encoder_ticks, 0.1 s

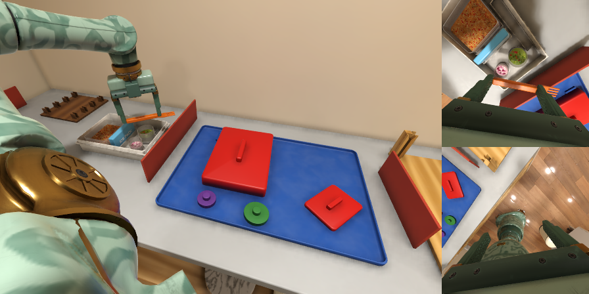R joints 138 40 -94 114 -95 119 -145, 383 -151 293, 0 0 -100, 0 -100 0, 110. L joints 42 116 -51 93 138 -88 81, 299 639 126, 1 -2 -100, 96 -29 1, 90. Torso joints 276. Base. Head 52 40. Camera 145 67 460, 48 60 -64, 78 -62 0
3619,2504,978,3348,962,3405,395,110,2528,3366,1472,3107,3623,1048,2969,90,276,0,0,2048,2634,2505

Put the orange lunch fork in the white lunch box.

3619,2504,978,3348,962,3405,395,110,2548,3325,1466,3000,3626,999,2815,80,276,0,0,2048,2634,2505
